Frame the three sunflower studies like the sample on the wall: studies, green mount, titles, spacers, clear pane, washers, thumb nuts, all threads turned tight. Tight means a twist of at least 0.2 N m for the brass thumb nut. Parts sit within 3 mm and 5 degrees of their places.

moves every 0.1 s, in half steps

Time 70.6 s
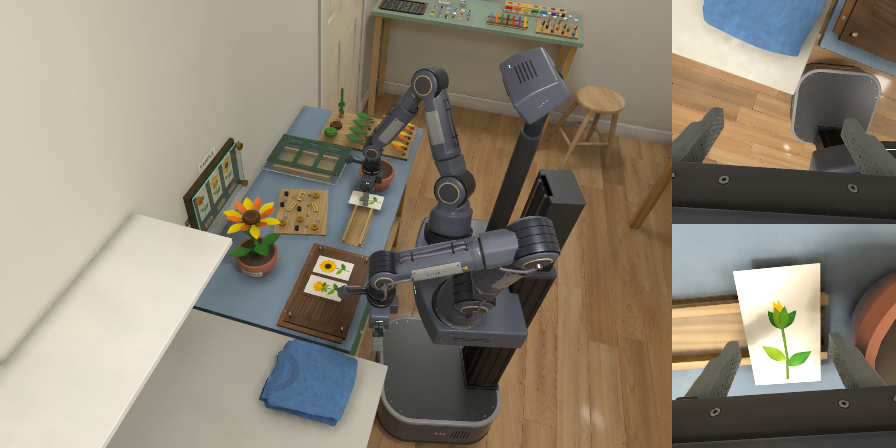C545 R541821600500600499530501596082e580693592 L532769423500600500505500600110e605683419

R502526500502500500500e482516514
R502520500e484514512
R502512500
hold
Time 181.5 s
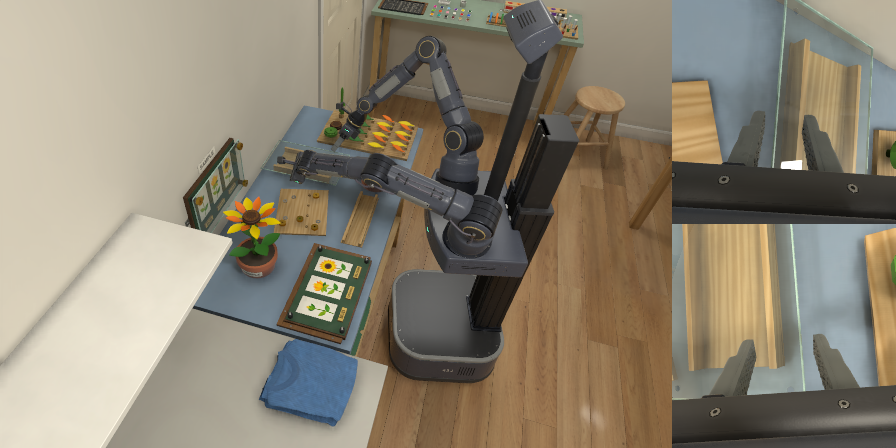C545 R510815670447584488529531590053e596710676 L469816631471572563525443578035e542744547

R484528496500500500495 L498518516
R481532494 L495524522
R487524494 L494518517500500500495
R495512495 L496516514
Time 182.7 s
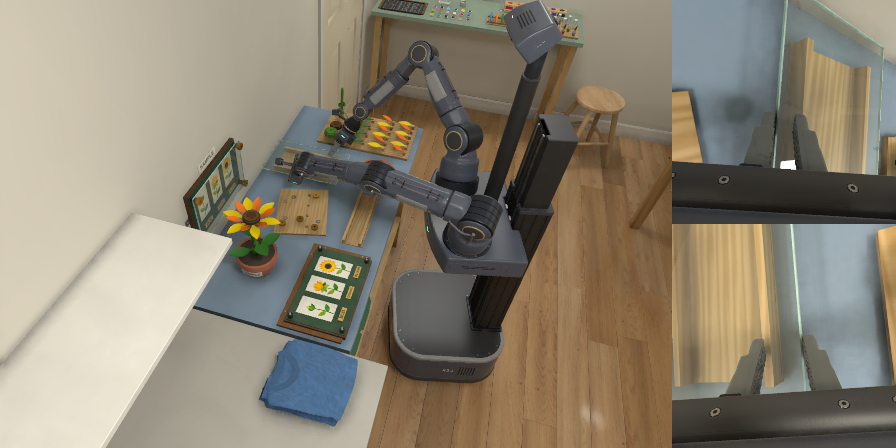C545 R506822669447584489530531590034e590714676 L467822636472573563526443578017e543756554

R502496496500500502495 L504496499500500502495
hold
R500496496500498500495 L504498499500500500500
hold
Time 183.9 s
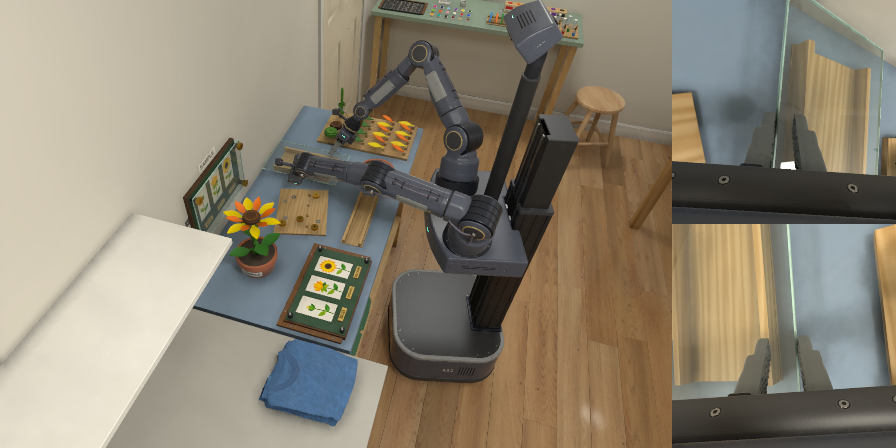C545 R507822669447584489530531590025e590714677 L466822636471572563526443578016e543756553

hold
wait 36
R499498496502498502525 L508496503500500500516
hold
hold
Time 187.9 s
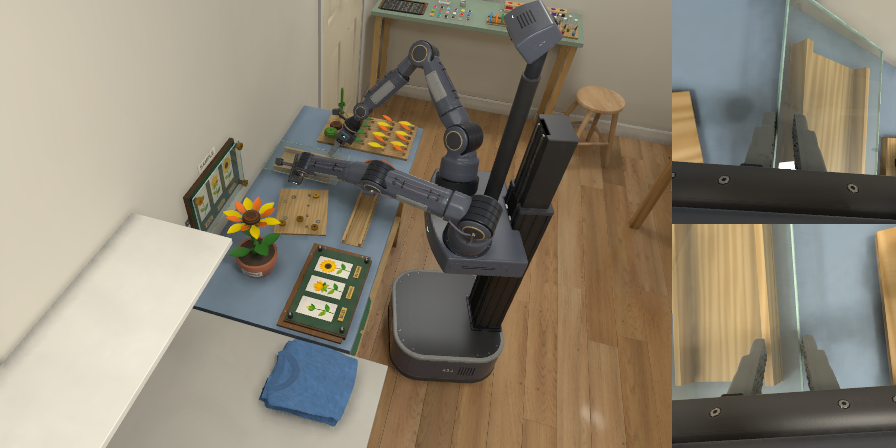C545 R506822669447584489530531590040e591714677 L467822636471572563526443578016e543755553

R500500496500500500500
hold
hold
hold
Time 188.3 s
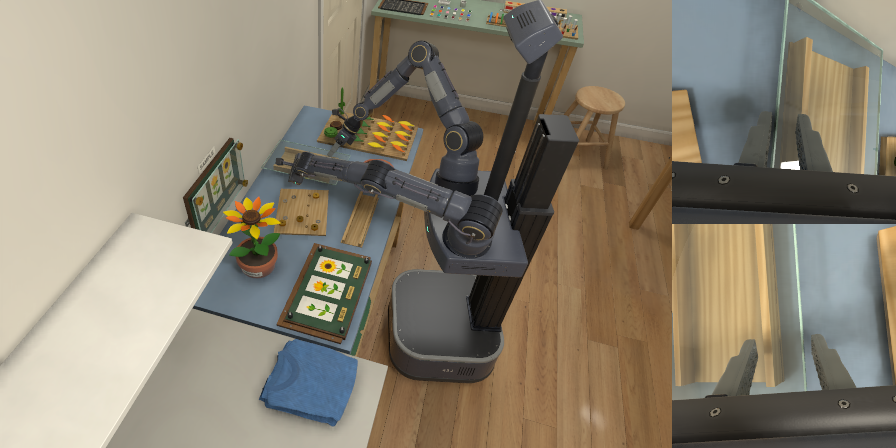C545 R506822669447584489530531590050e590714677 L467822637471572563526443578030e543755554

hold
hold
hold
R506488499 L503490490
R516474502 L508478481
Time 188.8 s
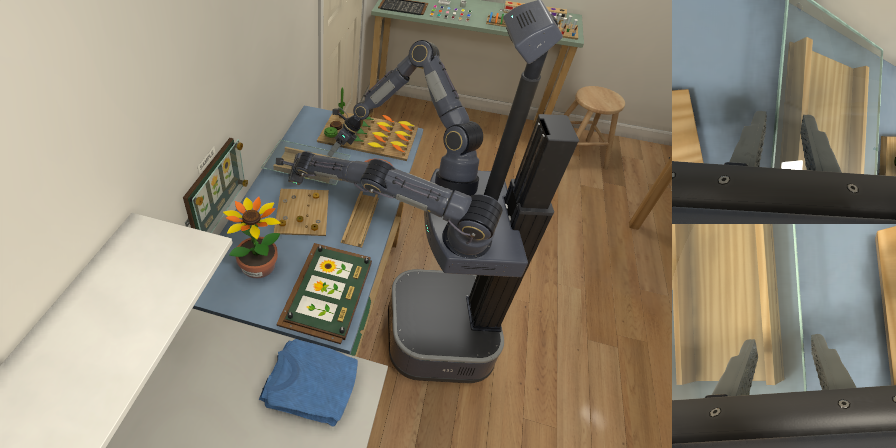C545 R507821669447584489530531590050e591714677 L467821636471572563526443578032e543754553

R522464503 L514468471
R524462503 L516468472
R518472502 L511476477
hold
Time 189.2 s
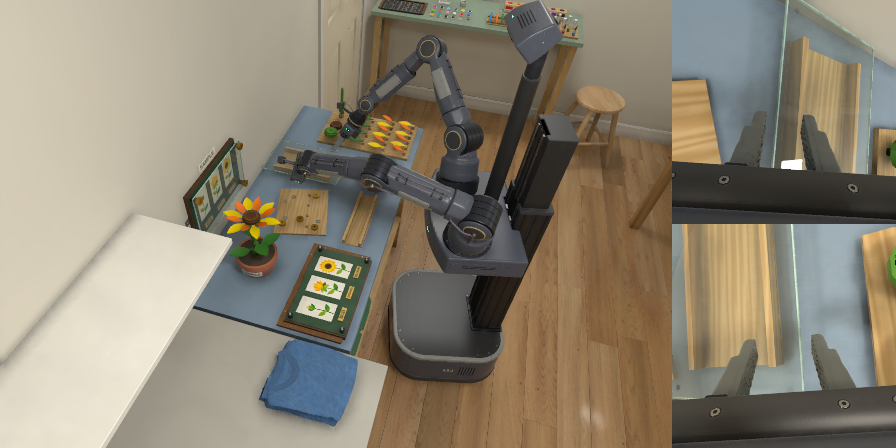C545 R511815670447584489530531590050e597709676 L469816631471572563526443578032e542744547

R502496498
L502498498
hold
hold
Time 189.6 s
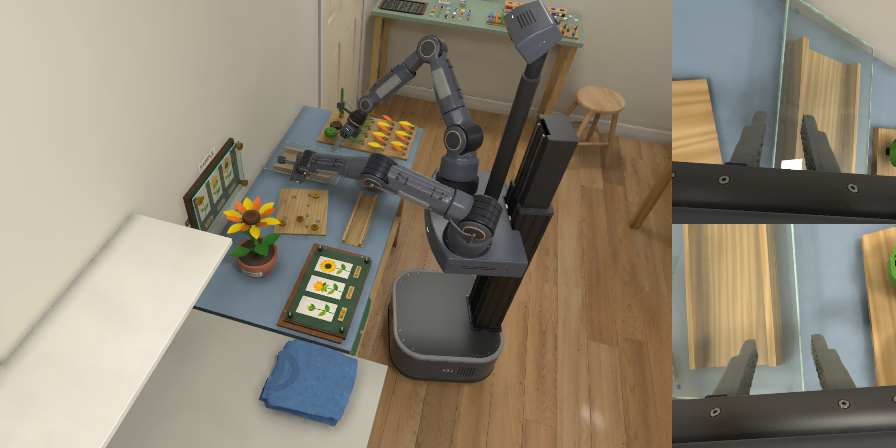C545 R511815670447584489530531590050e597709676 L469816631471572563526443578032e542743547

hold
R502498498
L502498496
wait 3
R502498498500500500503 L502498498500500500503
hold
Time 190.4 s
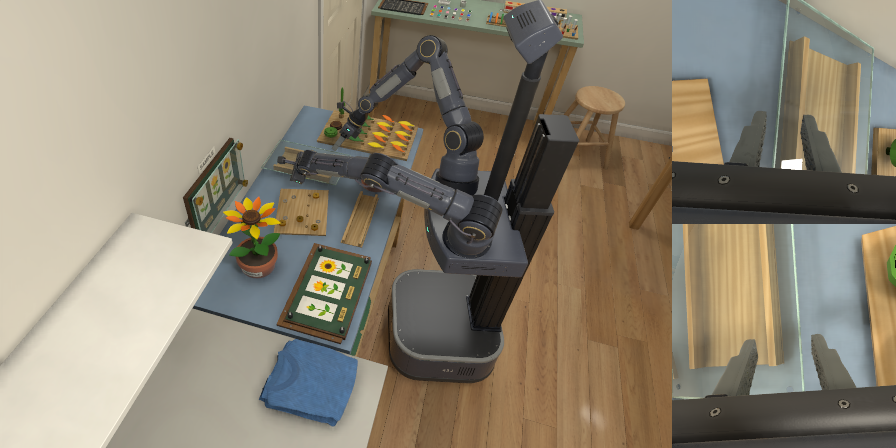C545 R511815670447584489530531590051e597709676 L469816631471573563526443578032e542743547

hold
hold
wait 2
R492516497500502500500 L497508508
R485532494500502500495 L494518517500502500500
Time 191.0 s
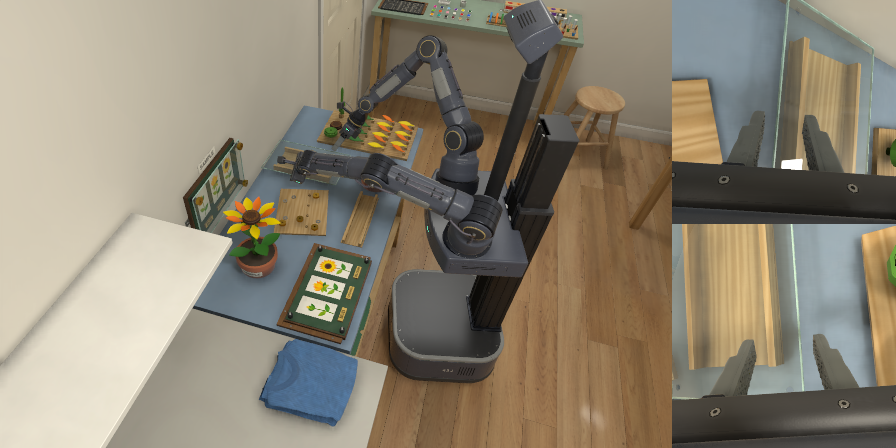C545 R510816670447584489530531590053e596710676 L469816631471572563526443578035e542745548

R481536494500502500500 L495524524
R485526494 L493520521502502500495
R493512495 L496516516
R498504498502500500496 L497512510
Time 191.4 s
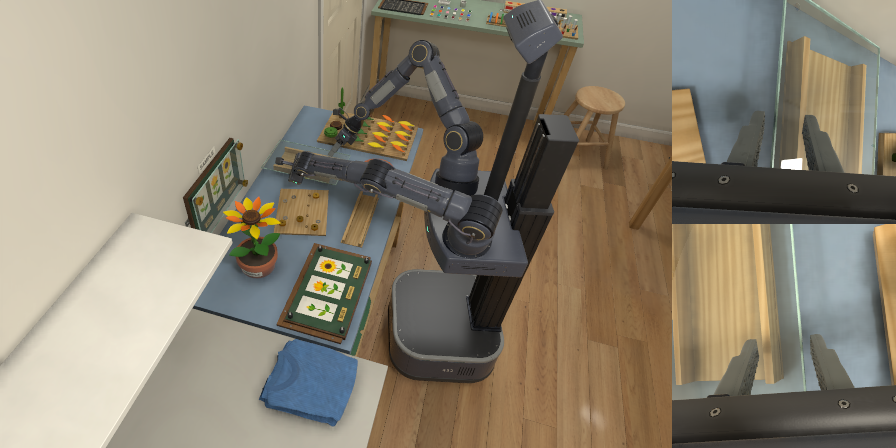C545 R507822669447584489531531590048e590714676 L468821636473572563527442577035e543754553

L500504504
hold
L502496498500500502496
R502496498500500500495
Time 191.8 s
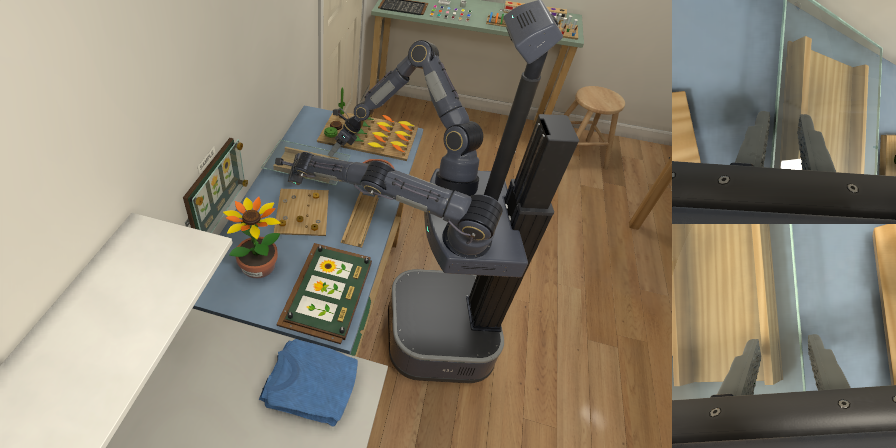C545 R507822669447584490531531590044e590713676 L467822637472572563527443577026e543756554

L502498498500500500495
R502498498500500500495 L502498496
L504498497500500500495
R502498498500500500495
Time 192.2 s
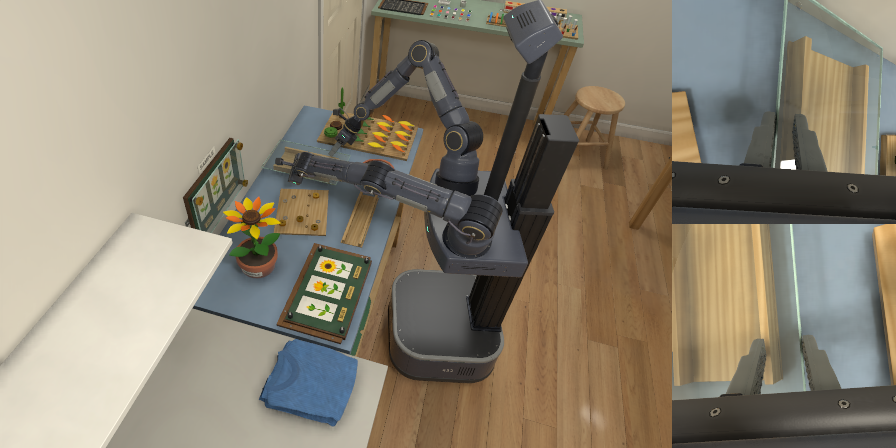C545 R507822669447584490531531590034e590713676 L467822637472572563527443577017e543756554

L502496498500500500495
R500498496500500502495
hold
R500498496500500500495
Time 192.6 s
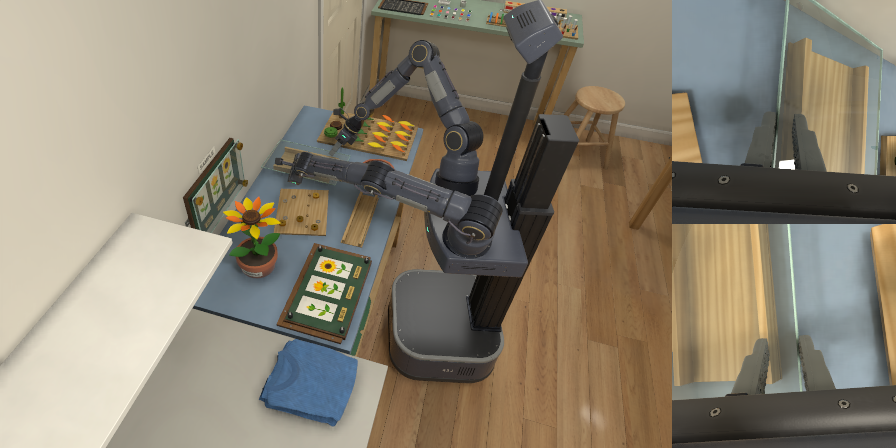C545 R507822669447584490532531590028e591714676 L467822637472572563527443577016e543756554

hold
R499498496500498500495
L506498501500500500505
hold
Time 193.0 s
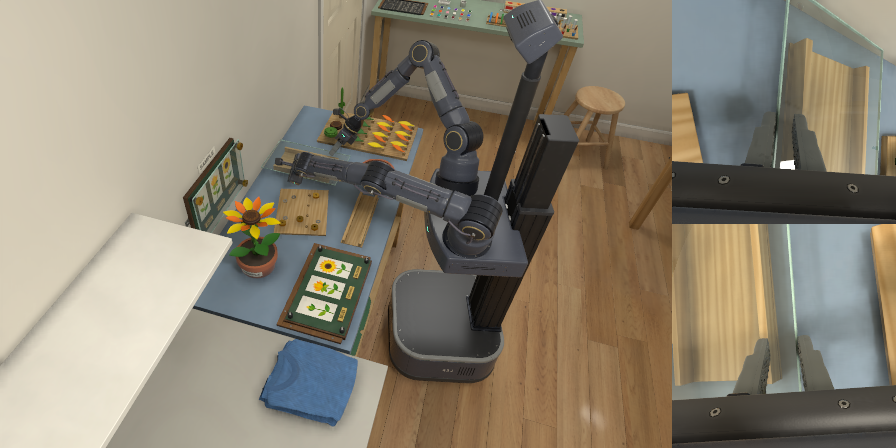C545 R507822669447584489532531589026e591714677 L467822636472572563527443577016e543756554

hold
R501498494502500502505
hold
hold
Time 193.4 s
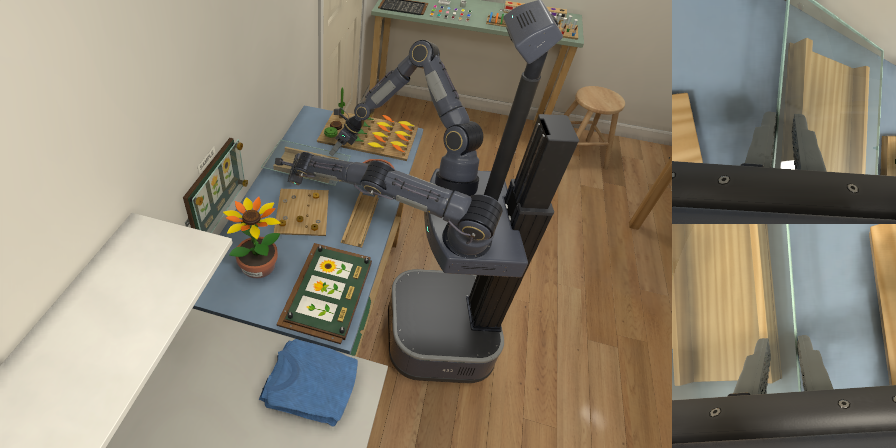C545 R507822669447584490532531590025e591713676 L467822636472572563527443577016e543756554

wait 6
R499498496500498500505
hold
hold
hold
hold
hold
R499498494
hold
hold
